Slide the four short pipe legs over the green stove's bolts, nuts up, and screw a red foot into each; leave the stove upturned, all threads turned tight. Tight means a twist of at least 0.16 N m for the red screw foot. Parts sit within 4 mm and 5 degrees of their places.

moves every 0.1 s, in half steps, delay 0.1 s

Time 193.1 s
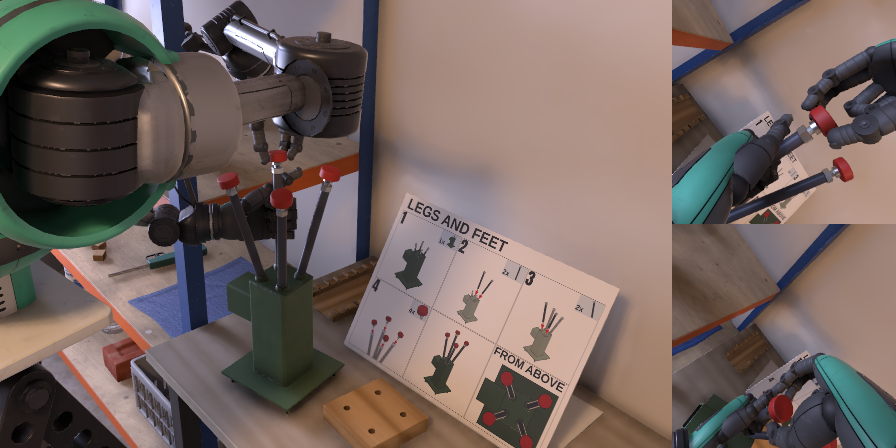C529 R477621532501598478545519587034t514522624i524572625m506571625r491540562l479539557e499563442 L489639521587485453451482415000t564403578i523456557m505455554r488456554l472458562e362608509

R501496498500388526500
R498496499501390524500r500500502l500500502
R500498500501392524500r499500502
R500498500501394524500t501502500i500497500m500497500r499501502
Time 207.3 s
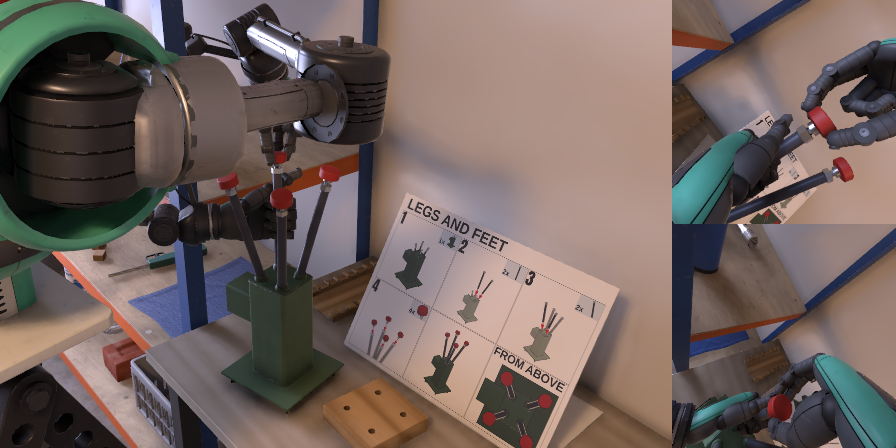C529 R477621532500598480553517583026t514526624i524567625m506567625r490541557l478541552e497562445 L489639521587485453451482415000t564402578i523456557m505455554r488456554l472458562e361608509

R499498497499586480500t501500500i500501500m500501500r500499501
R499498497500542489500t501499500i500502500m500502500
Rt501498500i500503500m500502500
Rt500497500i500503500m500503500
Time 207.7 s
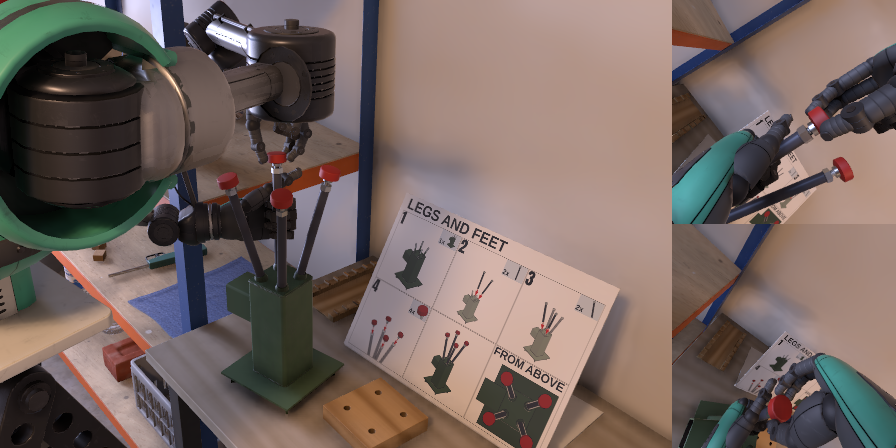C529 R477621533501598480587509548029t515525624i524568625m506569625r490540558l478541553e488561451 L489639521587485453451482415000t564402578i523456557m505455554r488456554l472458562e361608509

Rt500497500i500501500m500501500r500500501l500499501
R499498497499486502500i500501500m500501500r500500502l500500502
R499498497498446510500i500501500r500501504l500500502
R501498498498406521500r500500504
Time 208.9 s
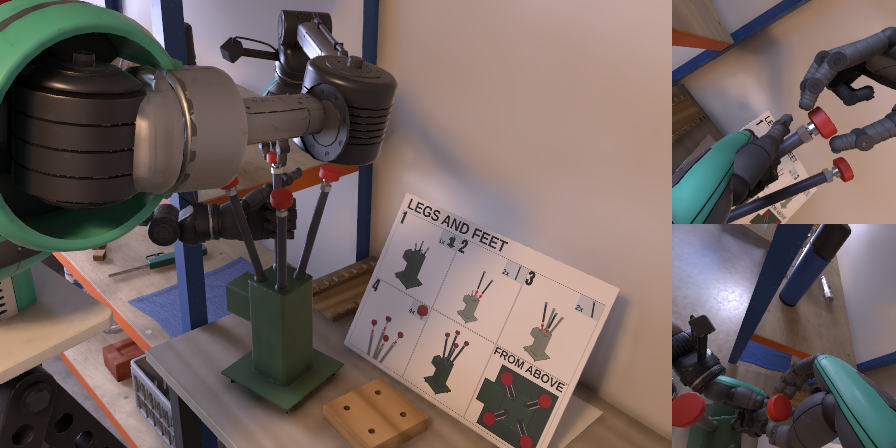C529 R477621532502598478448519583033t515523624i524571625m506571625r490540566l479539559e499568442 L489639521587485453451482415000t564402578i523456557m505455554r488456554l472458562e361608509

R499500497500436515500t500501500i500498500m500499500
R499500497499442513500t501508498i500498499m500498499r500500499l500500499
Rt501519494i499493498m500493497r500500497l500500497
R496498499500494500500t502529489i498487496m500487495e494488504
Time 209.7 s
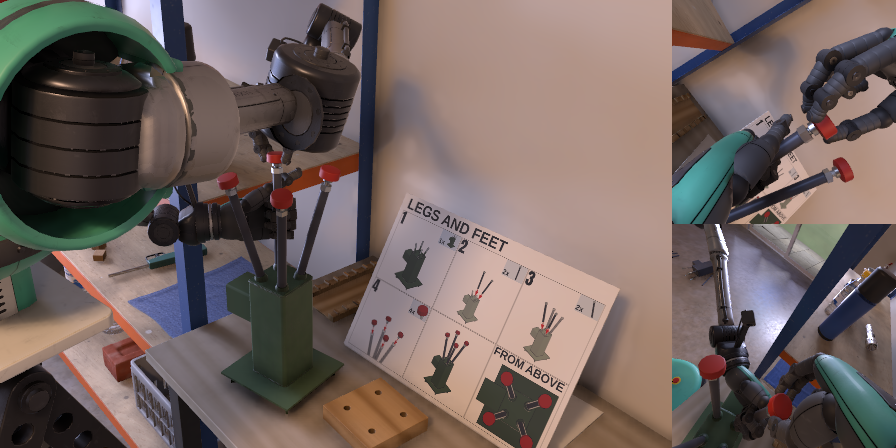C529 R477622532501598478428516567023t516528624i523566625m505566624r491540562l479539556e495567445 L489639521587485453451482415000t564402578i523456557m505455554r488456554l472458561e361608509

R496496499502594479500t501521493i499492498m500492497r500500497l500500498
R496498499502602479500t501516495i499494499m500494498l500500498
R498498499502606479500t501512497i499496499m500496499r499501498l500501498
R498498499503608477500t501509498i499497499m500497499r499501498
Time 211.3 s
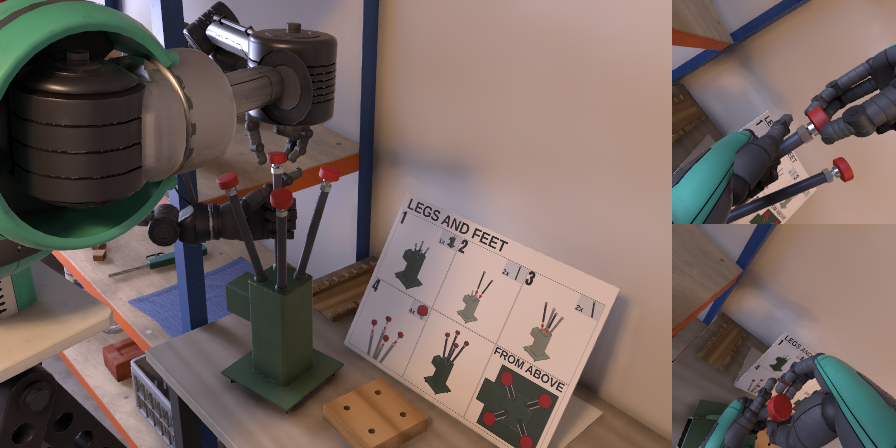C529 R477621533501598479577513562034t514522624i524571625m506571625r490540560l479539554e494562447 L489639521587484453451482415000t564402578i523456557m505455553r488456553l472458561e362608509

R502498494500382526500r500500504l500500504e566512443
R501498496500384526500m501500500r500501503
R499496497501388524500r500500502l501500502
R499500497499390523500r500500502
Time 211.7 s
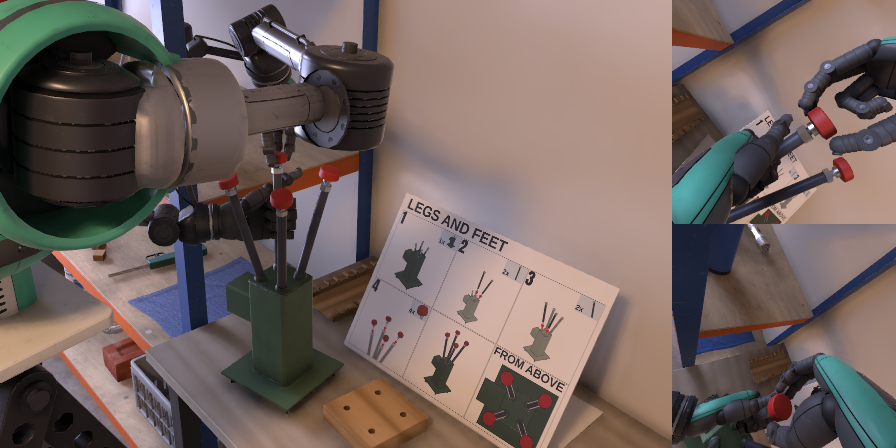C529 R477622532501598479507521597034t514522624i524572625m506571625r490541564l478539558e503565438 L489639521587485453451482415000t564402578i523457556m505455553r488456553l472458561e362608509

R500498500499392523500
R500498500499402523500t501505500i500496500m500495500r500499501l500501500
R498498499501418520500
R499498497500432515500t500505500i500496500
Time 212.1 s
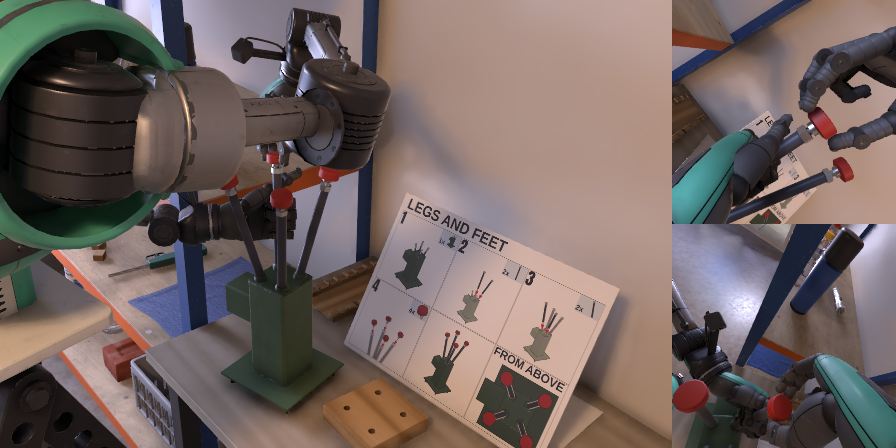C529 R477621532501598478440518578030t515524624i524569625m507569625r490540566l479539559e497569443 L489639521587485453451482415000t564402578i523457556m505455553r488456553l472458561e362608509

R499500497501438513500t500507499m500497499
R499500497501458509500t501523493i499491498m499490496r500501498l500500498
R498498499501488503500t503534486i498484495m499484493r500500497e485484516
R500498500500524494500t502531487i498487495m499486494r500500497l501500497
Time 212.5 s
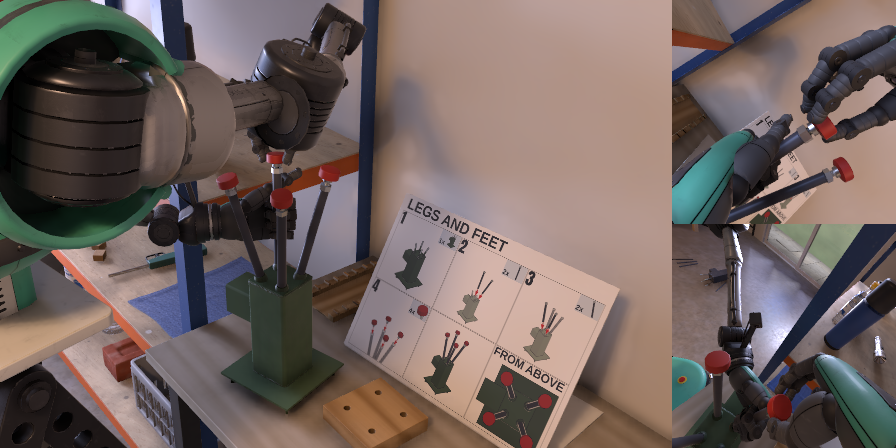C529 R477622532500598479415511552024t516527624i524566625m506566625r490541565l479539558e487566450 L489639521587485453451482415000t564402578i523457556m505455553r488456553l472458561e362608509

R500498500501554487500t501528489i498488496m500487495r500500497
R498498499502570486500t501524492i498490497m500489496r500500497l501501498
R498498499502582484500t500517495i499493499m500492498r500500497l500500498
R498498499502594479500t500515496i499494499m500493498r500500497l500500498
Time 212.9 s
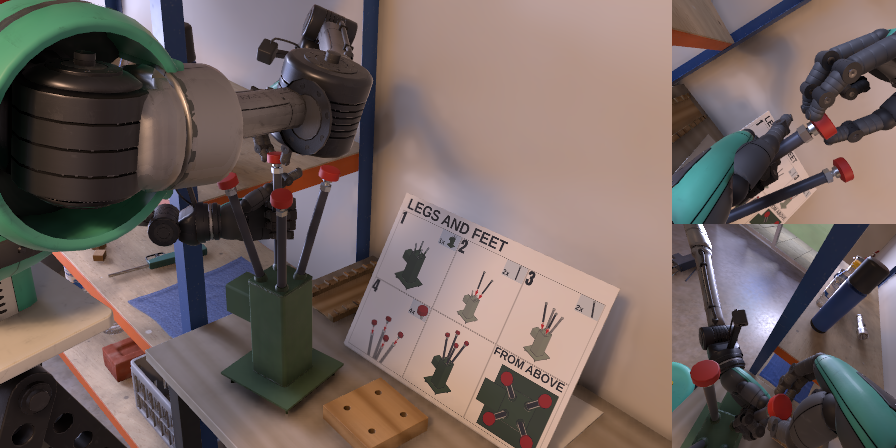C529 R477622532501598479440517578023t516527624i524566625m506566625r490540561l479540555e500567441 L489639521587485453451482415000t564402578i523457556m505455553r488456553l472459561e361608510

R496498499502602479500t499510498i499497500m500495499l500500498
R496498499502608479500t499507498i499498499m500496499r500501497l500501498
R499498497503610477500t500505499i500499500m500498499r500501498
R498500499501614477500t501504499i500500499r499502500l500501500
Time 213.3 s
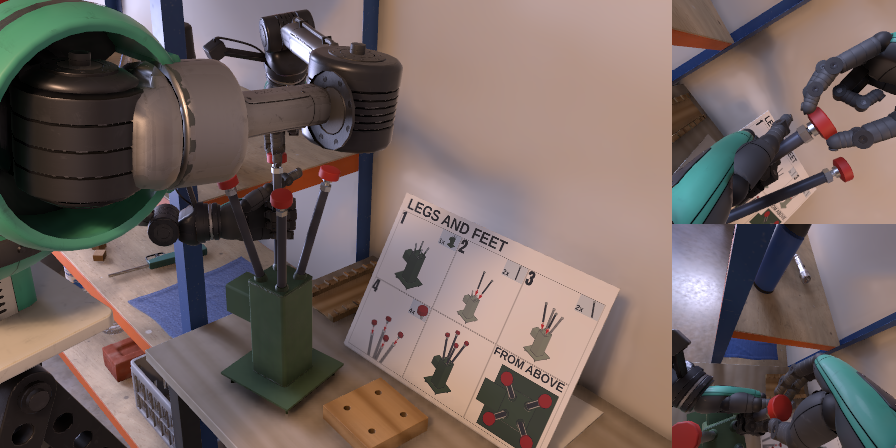C529 R477622532500598479499521598025t514526624i523566625m507567625r490540558l479540553e504563438 L489639521587485453451482415000t564402578i523457556m505455553r488456553l472459561e361608510

R498500499501616477500t501503500i500499500m500498500r500501501
R498498499500616474500t500501500i500499500m500499500r500499500l500499500e422506559
R499498497500600478500t501500500i500501500m500501500l500499500
R497500497499560487500t501499500i500502500e446516532
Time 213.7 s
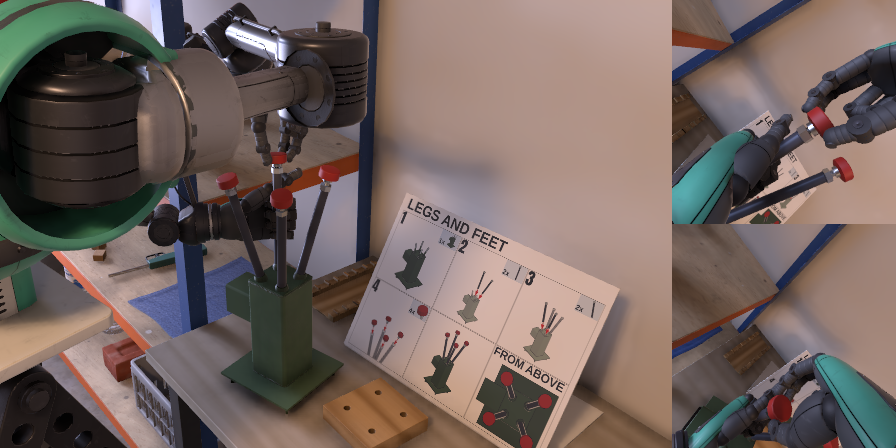C529 R477621533501598480577512562027t513525625i524566625m507567626r490541558l478540553e491561449 L489639521587485453451482415000t564402578i523457556m505455553r488456553l472459561e361608509

Rt501498500i500503500m500502500
Rt500498500i500503500m500503500
Rt500497500m500503500r500500501
R497498497500498500500i500502500r500500502l501500502
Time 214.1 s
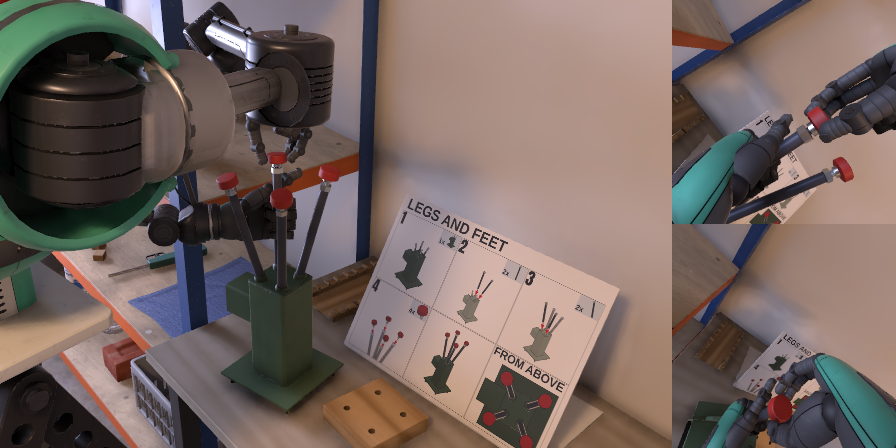C529 R477622533501598479587510548032t514523625i524570625m507570625r490540558l478540553e488563451 L489639521587485453451482415000t564402578i523457556m505455553r488456553l472459561e361608509

R499498497499464508500t501499500r500501505
R499498497498420516500r500500504l501499505
R501500496499390523500l500499504
R501498496500382526500r500500502l500499504e566512443
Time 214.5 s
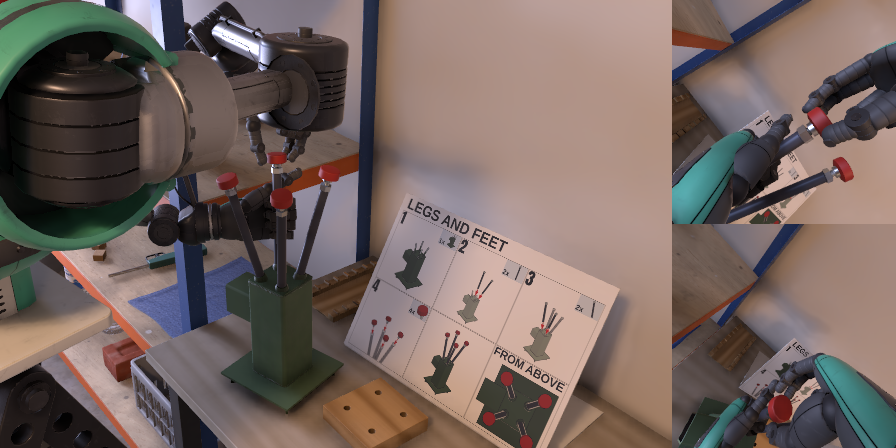C529 R477622533501598478565516574035t515521625i524571625m507572625r490540562l479539557e497563444 L489639521587484453451482415000t564402578i523457556m505455553r488456553l472459561e361608509

R501498496500384526500r500500502l500500502
R501496498501388524500r500500502
R501500498501390524500r500500502
R501498498501392524500
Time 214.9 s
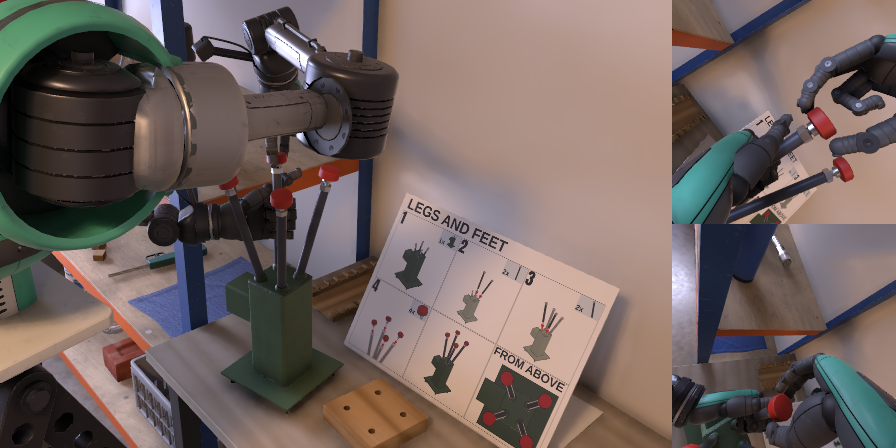C529 R477622532501598478490522597035t515521625i524571625m507572625r490540565l479539559e503567438 L489639521587485453451482415000t564402578i523457556m505455553r488456553l472459561e361608509

R501498498499400523500t500506500i500496501m500495500
R498498499501418520500
R498498499500432515500i500496500m500496500
R498500499499438513500t501508498i499496499m499496499r500500499
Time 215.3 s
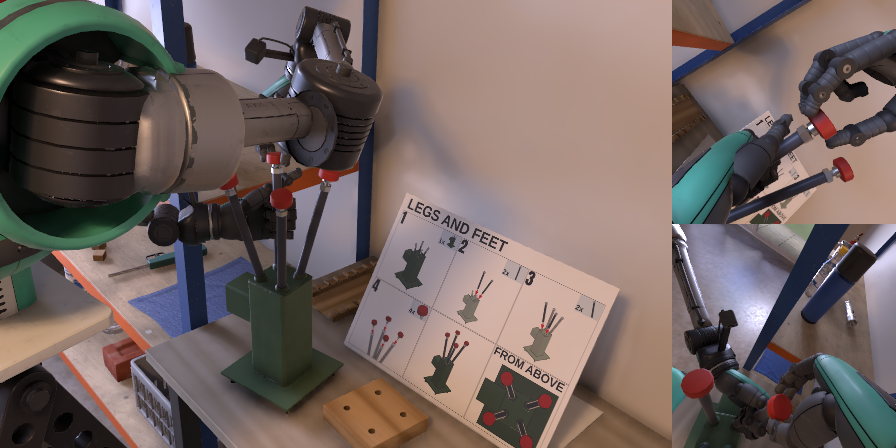C529 R477622532501598479436517575028t515525625i524569626m507568626r490540566l479539559e497569443 L489639521587485453451482415000t564402578i523457556m505455553r488456553l472459561e361608509

R499498497501454509500t501517495i499493498m499493497r500500497l500500498
R497498497501482503500t501519495i499492498m499492497l501500497e481484516
R499498497500518494500t500517495i499494498m500494497r500500497
R501498498500550489500i499493498m500493498r500500497l501501497
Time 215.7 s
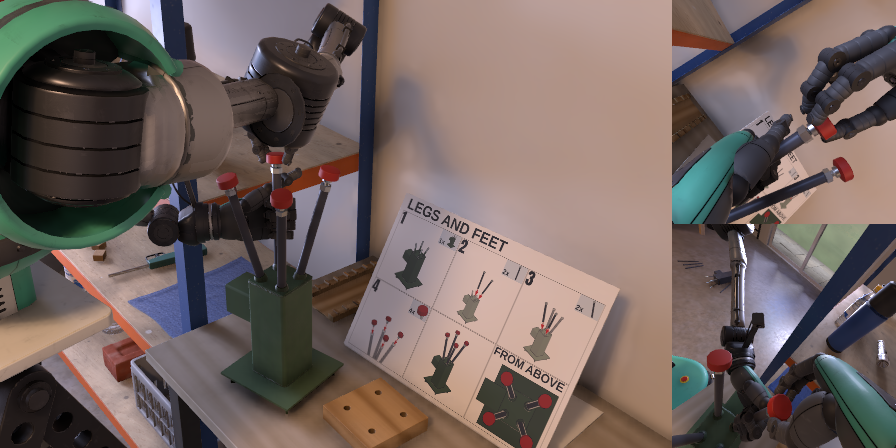C529 R477622532501598479416512553024t516527624i524566625m506566625r490540563l479539557e489566449 L489639521587485453451482415000t564402578i523457556m505455553r488456553l472459561e361608509

R499498497502568486500t500515496i499494498m500494498
R499496497502578484500t501514497r500500497l500500498
R498498499503590482500t501513497i499495499m500494498l500500498
R498498499502602479500t502512497m500495498r500501497l500500498
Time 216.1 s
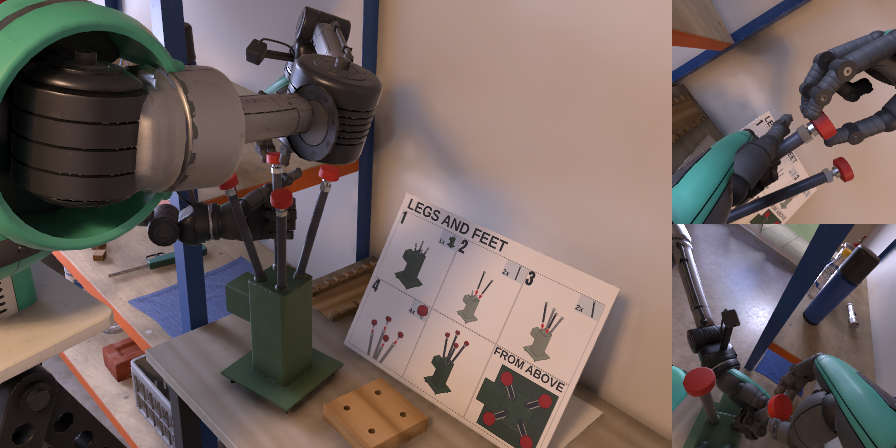C529 R477622532501598479451519585024t514527624i523566625m506566625r491540560l479540554e502567439 L489639521587485453451482415000t564402578i523457556m505455553r488456553l472459561e361608509

R496498499502608479500t502511497i500496499l500501498
R498498499503610477500t501509498i500497499m500496499r499501498
R498498499501612477500t501508498r499501499l500501499
R498498499501614477500t501506499i499498500m500497499
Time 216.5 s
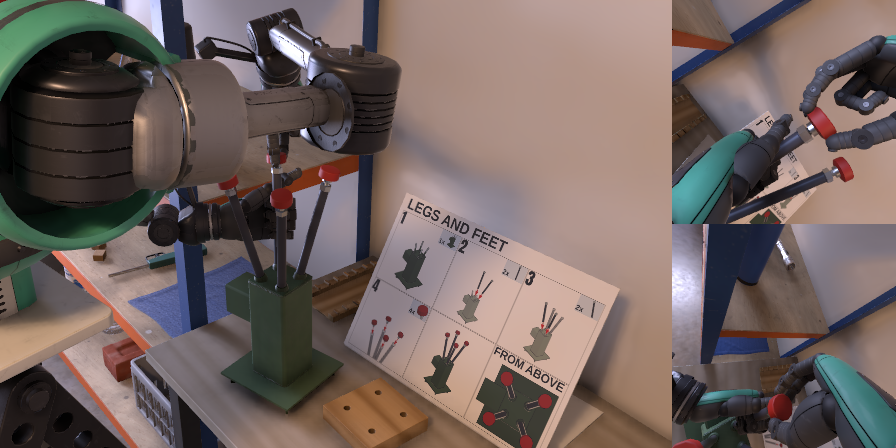C529 R477622532500598479524520595025t514527624i524566625m506567625r490541557l479541552e502562440 L489639521587485453451482415000t564402578i523457556m505455553r488456553l472459561e361608509

R498498499502616475500t501502500i500499500m500499500r501500500e427488563
R498498499501608477500t501500500i500501500m500500499l500499501
R499498497498570484500t501499500m500501500
R499498497499528493500t501498500i500502500m500502500
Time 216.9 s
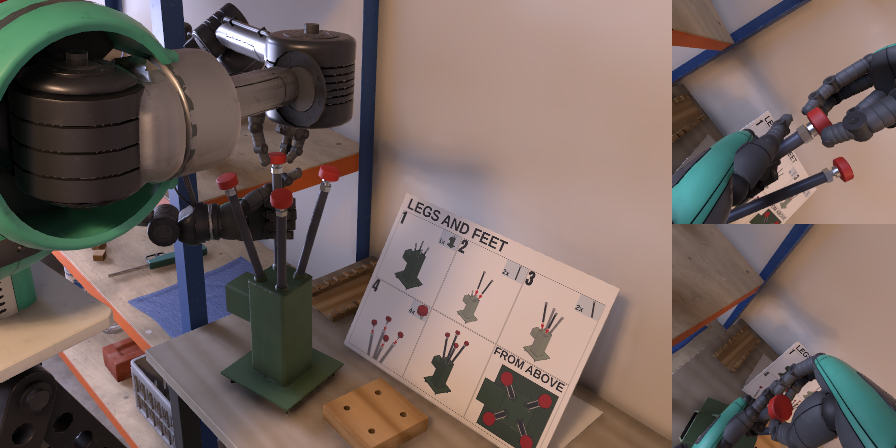C529 R477622533500598480584511553027t513525625i524567625m506568625r491541557l478540552e489562451 L489639521587485453451482415000t564402578i523457556m505455553r488456553l472459561e361608509

Rt500497500i500503500m500502500
Rt500497500i500503500m500503500
R500498496m500502500r499499502l501500502
Rt501499500i500502500r499499504l500500503
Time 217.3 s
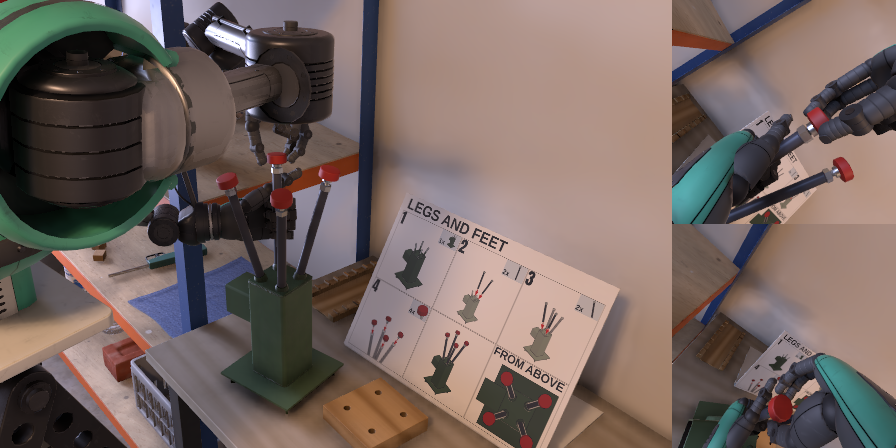C529 R477622533501598480587509548032t514523624i524570625m506571625r491541557l478540552e488561451 L489639521587485453451482415000t564402578i523457556m505455553r488456553l472459561e361608509

R499498497499490502500i500501500l500499503
R499498497498452510500r500500506l500500502
R501498498499410519500l500500502e571496451
R501498496498386525500r500500504
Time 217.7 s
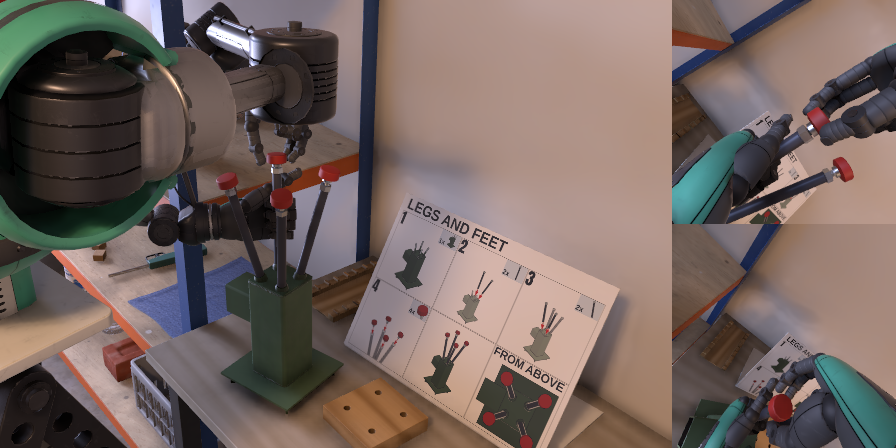C529 R477622533501598479575513565034t515522624i524572625m506572625r490540563l478540556e495561446 L489639521587484453451482415000t564402578i523457556m505455553r488456553l472459561e361608509

R501498496500382526500l500500502
R499498497500386526500
R501498498501390524500l501500502
R500498500501392524500
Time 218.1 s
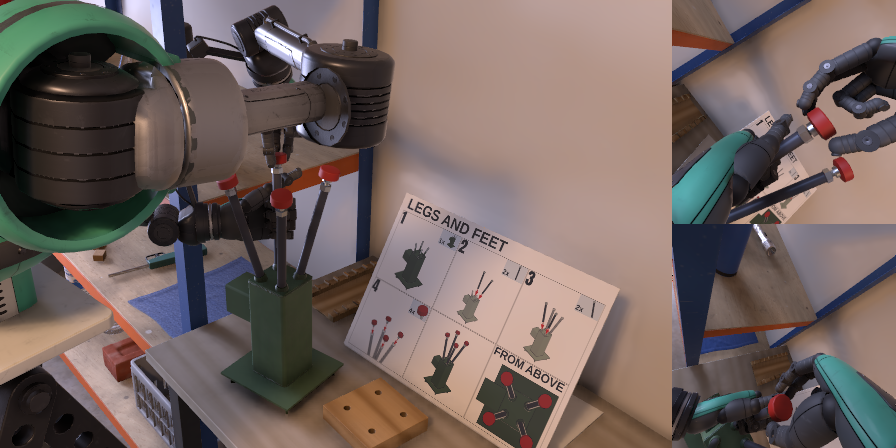C529 R477622532501598478503522598034t515522624i524572625m506572625r490540566l478540558e504565438 L489639521587485453451482415000t564402578i523457556m505455553r488456553l472459561e361608509

R501498498499394523500t500501500m500499500
R498498499500406522500t500505500i500495500m500495500e459514531
R498498499501422518500
R499500497500434515500t500501500i500498500m500499500
